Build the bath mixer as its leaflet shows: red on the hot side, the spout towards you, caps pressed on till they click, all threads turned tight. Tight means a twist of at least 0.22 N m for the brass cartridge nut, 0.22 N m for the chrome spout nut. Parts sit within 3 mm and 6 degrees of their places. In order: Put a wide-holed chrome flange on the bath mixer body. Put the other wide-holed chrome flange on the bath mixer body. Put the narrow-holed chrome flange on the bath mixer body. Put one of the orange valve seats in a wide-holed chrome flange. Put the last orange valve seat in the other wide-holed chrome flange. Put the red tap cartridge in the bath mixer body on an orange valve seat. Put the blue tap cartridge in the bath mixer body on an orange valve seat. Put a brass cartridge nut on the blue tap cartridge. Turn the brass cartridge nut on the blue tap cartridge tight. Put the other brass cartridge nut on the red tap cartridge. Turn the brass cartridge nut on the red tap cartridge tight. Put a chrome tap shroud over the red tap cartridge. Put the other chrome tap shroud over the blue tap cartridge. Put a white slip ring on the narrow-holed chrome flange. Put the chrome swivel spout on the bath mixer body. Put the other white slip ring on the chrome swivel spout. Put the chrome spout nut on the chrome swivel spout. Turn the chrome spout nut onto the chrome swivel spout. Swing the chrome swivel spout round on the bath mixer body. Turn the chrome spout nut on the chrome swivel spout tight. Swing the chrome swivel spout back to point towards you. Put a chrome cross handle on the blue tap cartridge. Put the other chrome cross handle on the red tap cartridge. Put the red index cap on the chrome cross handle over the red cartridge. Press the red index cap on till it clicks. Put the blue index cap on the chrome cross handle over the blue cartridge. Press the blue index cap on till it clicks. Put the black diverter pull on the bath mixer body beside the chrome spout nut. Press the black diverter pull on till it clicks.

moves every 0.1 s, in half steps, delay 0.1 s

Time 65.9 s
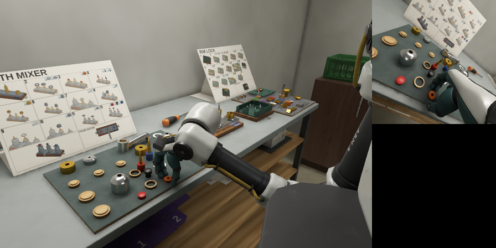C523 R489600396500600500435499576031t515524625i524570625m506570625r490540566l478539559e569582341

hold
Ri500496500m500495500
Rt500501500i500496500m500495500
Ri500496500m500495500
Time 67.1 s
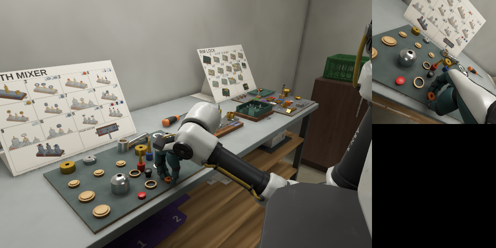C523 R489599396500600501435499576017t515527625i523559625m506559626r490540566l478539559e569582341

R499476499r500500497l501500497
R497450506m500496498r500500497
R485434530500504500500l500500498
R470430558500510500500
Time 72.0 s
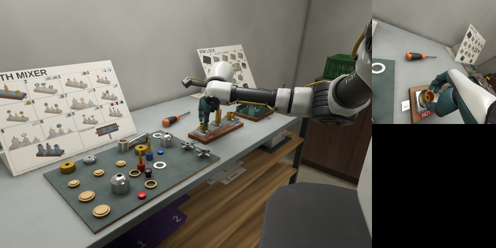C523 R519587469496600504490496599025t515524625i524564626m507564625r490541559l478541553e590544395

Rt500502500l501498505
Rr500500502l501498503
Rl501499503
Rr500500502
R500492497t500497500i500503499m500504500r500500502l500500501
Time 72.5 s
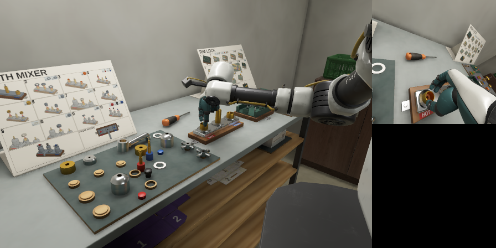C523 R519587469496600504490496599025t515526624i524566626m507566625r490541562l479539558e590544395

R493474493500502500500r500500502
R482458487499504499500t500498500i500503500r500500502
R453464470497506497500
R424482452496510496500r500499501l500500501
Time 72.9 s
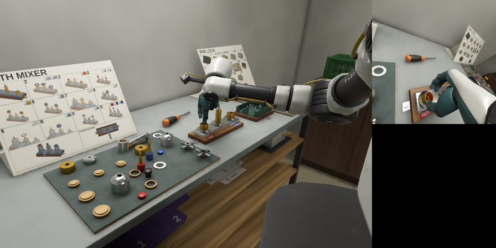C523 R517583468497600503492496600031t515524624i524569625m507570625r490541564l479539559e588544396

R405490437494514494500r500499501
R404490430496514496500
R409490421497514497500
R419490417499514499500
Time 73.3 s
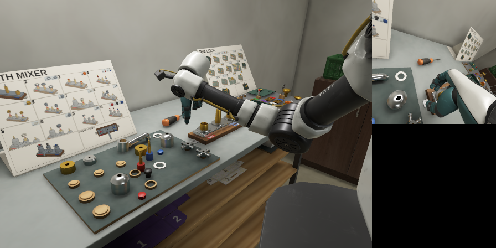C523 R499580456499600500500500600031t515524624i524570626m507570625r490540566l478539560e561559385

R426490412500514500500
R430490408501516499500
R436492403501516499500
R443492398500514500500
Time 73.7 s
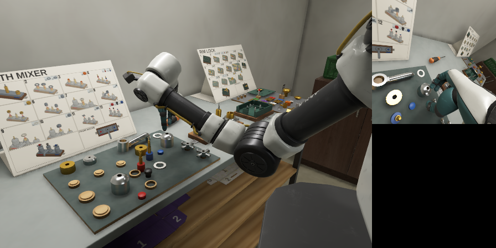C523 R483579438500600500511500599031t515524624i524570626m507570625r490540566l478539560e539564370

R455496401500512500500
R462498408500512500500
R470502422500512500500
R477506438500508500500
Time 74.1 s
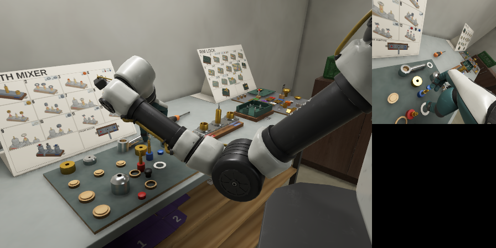C523 R472578417500600500521500598031t515524624i524570626m507570625r490540566l478539560e526566353

R487512462500504500500
R496516482
R500510494
R501502499
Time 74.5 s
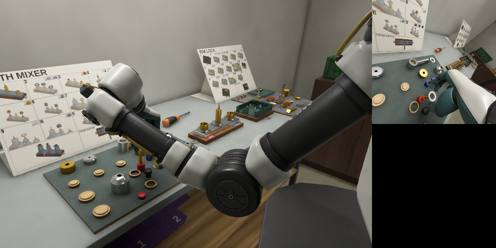C523 R468581409500600500525500597031t515524624i524570626m507570625r490540566l478539560e524566345

R501498499
hold
hold
hold
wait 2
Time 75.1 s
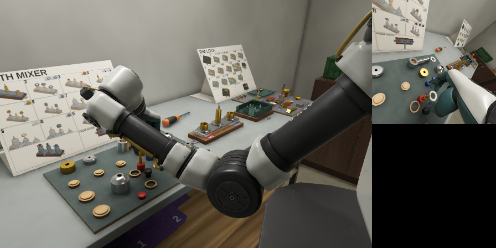C523 R469582409500600500525500597031t515524624i524570626m507570625r490540566l478539560e524566345

hold
R503494497
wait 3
R500514497
R500530497
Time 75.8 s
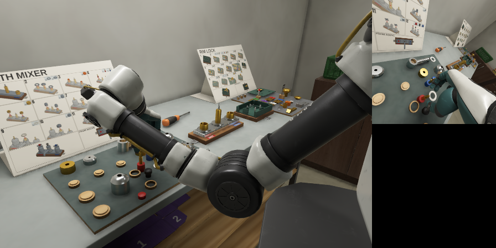C523 R469582409500600500525500597031t515524624i524570626m507570625r490540566l478539560e524566345

R500542497
R500544497
R500542497
R500534497
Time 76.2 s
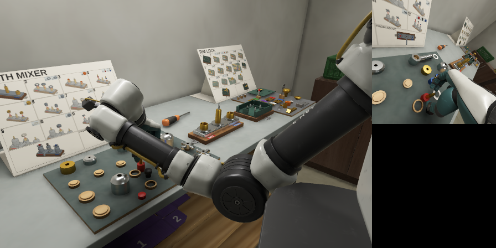C523 R469590409501600500525500597031t515524624i524570626m507570625r490540566l478539560e526568344

R500524497
R500514497
R503506497
hold
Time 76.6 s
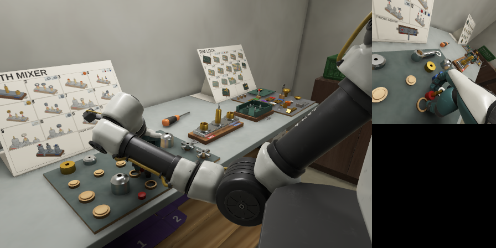C523 R468596409500600500525500597031t515524624i524570626m507570625r490540566l478539560e528569343

hold
Rt500505500i500494500m500495500
hold
Rt500505500i500494500m500495500
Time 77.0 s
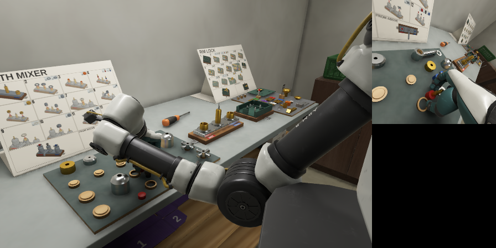C523 R469597408500600500525500597026t515526624i524567626m507568625r490540566l478539560e528570343

Rt500504500i500494500m500495500
Rt500504500i500494500m500495500
Rt500499500i500498500m500495500
Rt500501500i500497499m499500500
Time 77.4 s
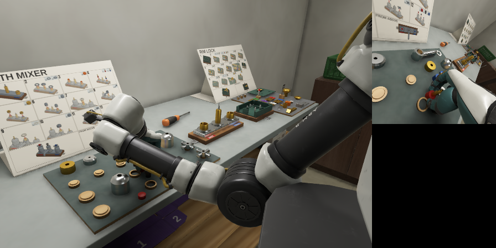C523 R469597409500600500525500597018t515529625i524562626m507562625r490540566l478539560e528570343

Rt500506498i499496498m499499499l501500499
Rt501512497i499494498m500497498r500500497l501500497
Rt501513496m500496498
R500494497t502511497i499494498r500500497l501500497
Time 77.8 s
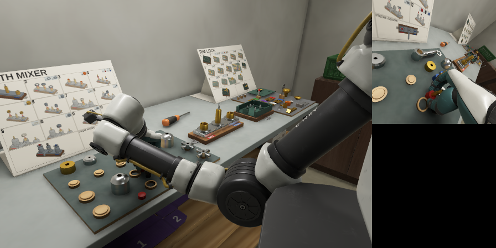C523 R469597409500600500525500597016t515530624i524561626m506561625r490540564l479539558e528570343

R500474497i499493498r500500497l501500497
R504450501r500500497
R518428518r500500497l500500498
R534420540r500500497l500500498
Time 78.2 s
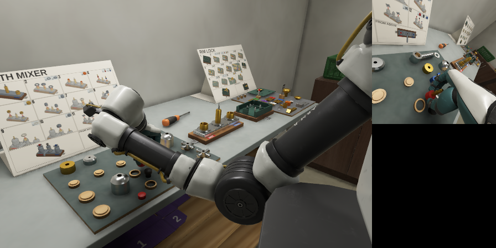C523 R469591409500600500525500597015t515531624i524561626m506561625r491540561l480539555e527569344

R548428556
R560440568r499501498l500501498
R567454575
R568464576
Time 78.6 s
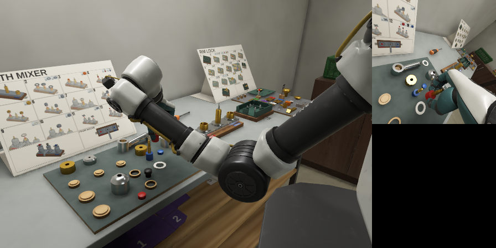C523 R480577422500600500525500597015t515531624i524561626m506561625r490540558l479540553e531567356

R569476578r500501499l500501499
R571484579
R571486579
R572486580r500501499l500501499
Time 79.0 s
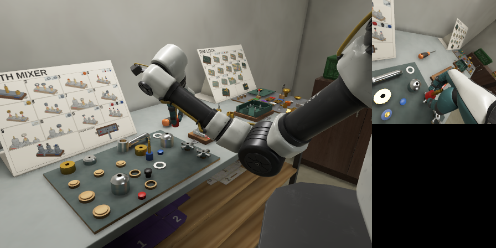C523 R495573440500600500525500597015t515531624i524561626m506561625r490541557l478541552e544564373

R569486580m500496499
R568488579t502511497i498492498m500495498r500502499
R564488572
R560490565
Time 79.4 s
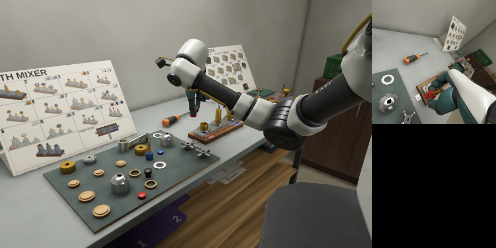C523 R509571457500600500525500597015t515531624i524561626m506561625r490543556l478542551e562556388

R548498554
R535508538
R518512518
R507514504
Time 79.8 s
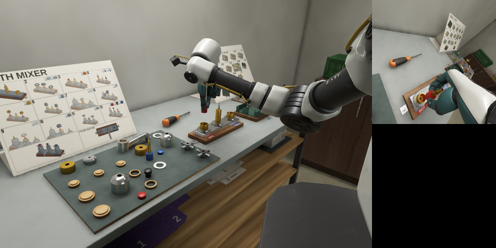C523 R518573468500600500525500597015t515530624i524561626m506561625r490543556l478542551e573548395

R500508497
hold
hold
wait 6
R500516497503500503500
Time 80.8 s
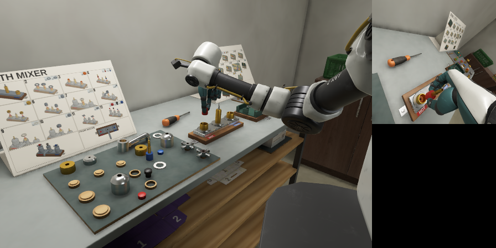C523 R519574468500600500525500597015t515530624i524561626m506561625r490543556l478542551e574549395

R500536497504500504500
R501540496
R503530497503502503500
R500520497
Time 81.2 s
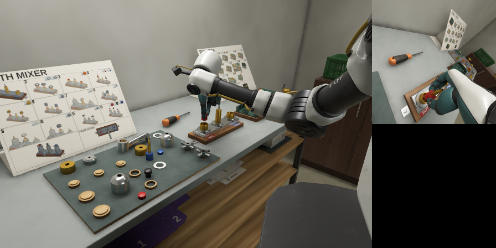C523 R519581468499600502525499597015t515530624i524561626m506561625r490543556l478542551e575551393

R500516497501500501500
R500514497
R501516499
R500508497
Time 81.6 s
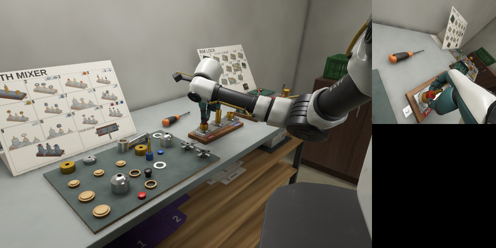C523 R519585468497600503525498597015t515531624i524561626m506561625r490543556l478542551e576553391

R500500497t502509498i499494498m500497499
Rt500503499i500498499m500499500
Rt500499500i500501500m500501500
Rt500497500i500503500m500504500
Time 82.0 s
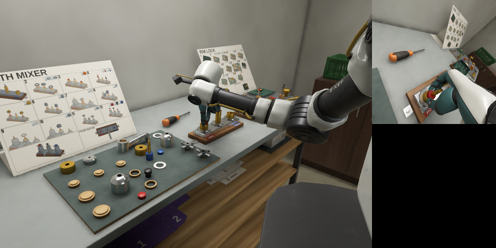C523 R519587468497600503525498597016t515530624i524561626m506561624r490543556l478542551e576553391

Rt500497500i500504500
hold
Rt500500499m500503501
Rt500501500
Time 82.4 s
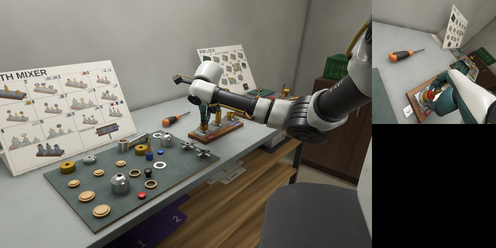C523 R519587468497600503525498597023t515527624i524565626m506564624r490543556l478542551e576553391

Rm500503501
hold
Ri499502500r500499501l500500501
Rr500498504l500498504
Rl500499503
R500492497i500500499r500499507l500499504
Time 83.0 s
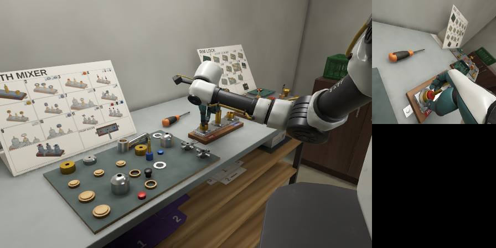C523 R519587468497600503525498597024t515528624i523567626m506566625r490542557l478541552e576553391

R500474497r500499505
R500448497t500496500i501503500m500503500r500500504l501498504
R496420493r500500502
R486408486m500503500r500500502l501499503
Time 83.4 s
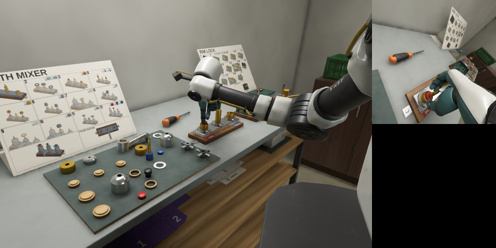C523 R518582468497600503525498597025t515527624i523567625m506567625r490541564l478540556e576552392

R462434462497502497500
R435474435494504494500
R418502421496504496500
R418510421497504497500
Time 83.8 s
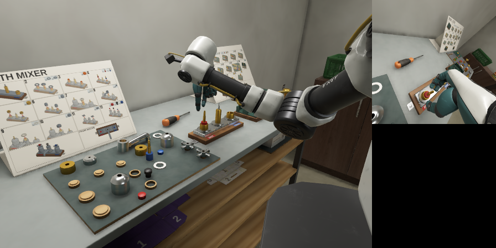C523 R511570460499600501527499596031t515524624i524570626m506570625r490541566l479539559e565553391

R421514424499504499500
R423514424500504500500
R425516422500504500500
R423516424500504500500
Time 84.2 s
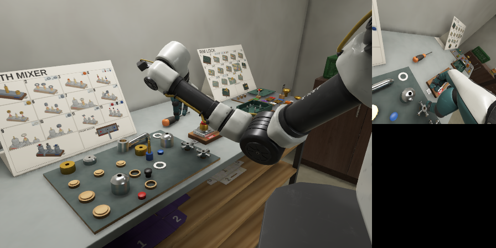C523 R494573444500600500530500596031t515524624i524570626m506570625r490541566l479539559e544561377

R428514428500504500500
R436514437500504500500
R450516448
R462516459500502500500
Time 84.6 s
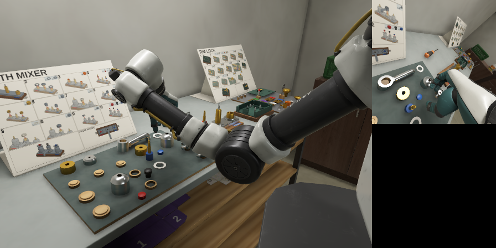C523 R478577430500600500532500595031t515524624i524570626m506570625r490541566l479539559e529563363

R479518476
R493516490
R501510499
R501502499
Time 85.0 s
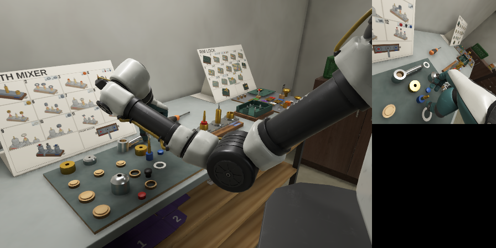C523 R473581424501600500533500594031t515524624i524570626m506570625r490541566l479539559e525563358

hold
hold
hold
R500512497
R500528497
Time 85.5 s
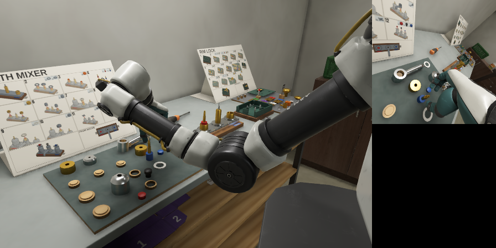C523 R473582424500600500533500594031t515524624i524570626m506570625r490541566l479539559e525563358

R499540496
R499542496
R500540497
R500534497
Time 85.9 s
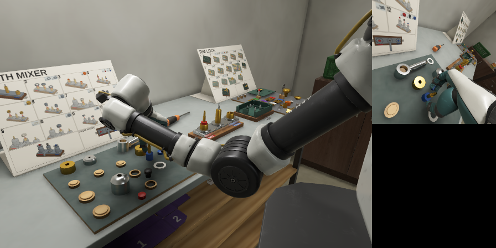C523 R472591424501600500533500594031t515524624i524570626m506570625r490541566l479539559e527565356

R500524497
R501516499
R503506497
hold
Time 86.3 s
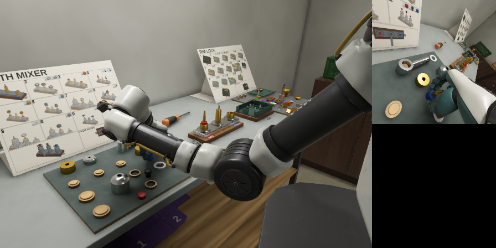C523 R472597424500600500533500594031t515524624i524570626m506570625r490541566l479539559e528566355

hold
Rt500506500i500494500m500495500
hold
Ri500494500
Rt500504500i500494500m500495500
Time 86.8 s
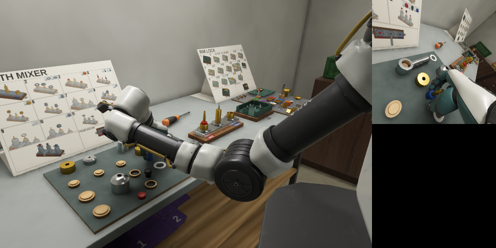C523 R472597424500600500533500594023t515528624i524566626m506566625r490541566l479539559e528566355

Rt500504500i500494500
Ri499493499m500495500
Rt500502499i499497499m500499500
Rt500507498i499496499m500498499r500500499l500500499
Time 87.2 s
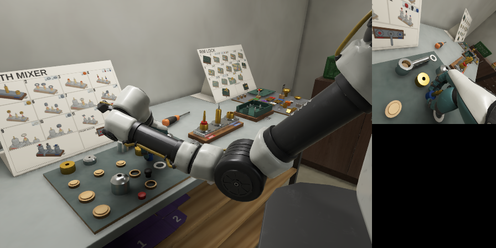C523 R472597424500600500533500594017t515530625i524561626m506563626r490541566l479539559e528566355

Rt501512496i499495498m500497498r500500497l500500497
Rt501513497i499494498m500496498l501500497
R501492499i499493498m500495498r500500497
R501472499r500500497l501501498
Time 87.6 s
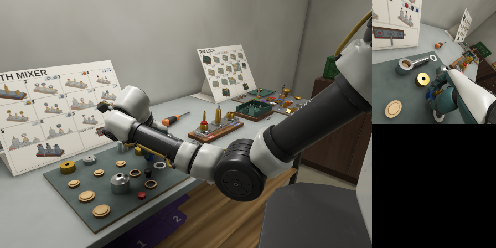C523 R472597424500600500533500594016t515531624i524561626m506562625r490540563l479539557e528566355

R506448503l500501498
R526434523501502501500r500500497l500500498
R550432547l500500498
R568442562499502501500r499500497l500501498
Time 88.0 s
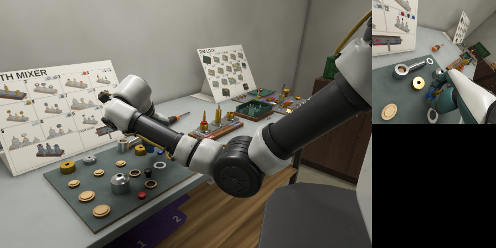C523 R474588426500600500534500594015t515531624i525560626m507562625r491540560l479540554e529565358

R575452569
R577456571500504500500
R577456571t502512497r500501498l500501499
R575454569
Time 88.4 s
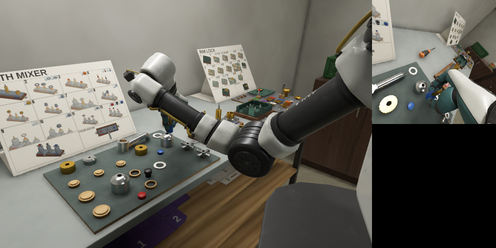C523 R489578441499600500535501593015t515531624i525560626m507562625r490540558l479541552e539562373

R577452571501502499500
R578456572501504499500r500502499l500501499
R578462572
R579470573500502500500
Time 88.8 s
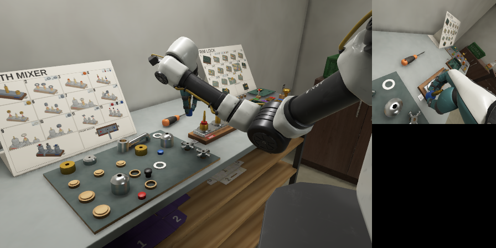C523 R506570457500600500537500593015t515531624i525560626m507562625r490542556l478542551e554555387

R581478575500504500500
R582486576
R581494575
R581500575501502501500
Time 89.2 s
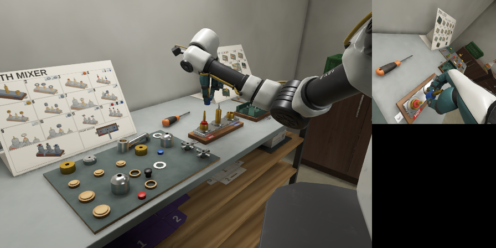C523 R523566473500600499539501592015t515531625i525560626m507562625r490543556l478542551e569544398

R581506575501504501500
R575512569
R568516562501502499500
R555520549501502499500
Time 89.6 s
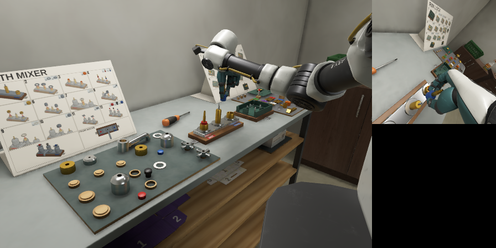C523 R539568489499600499541501591015t515531625i525560626m507562625r490543556l478542551e578536402

R538522535
R520524517
R507520501
R501510496
